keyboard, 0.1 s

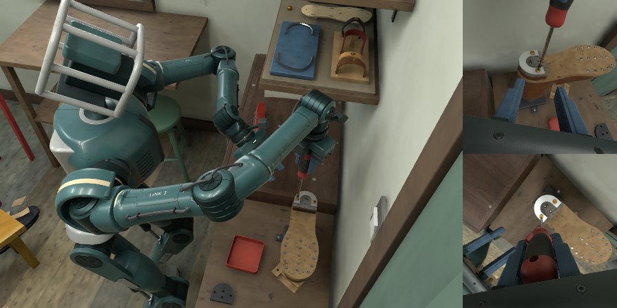R 196 814 672, 2 100 3, 67 1 -74, 33. L 126 905 717, 67 57 -48, -58 -1 -81, 41. Base. Camera 1186, 0 76 65, 100 0 0

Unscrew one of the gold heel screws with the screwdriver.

R> s1 e13 x33
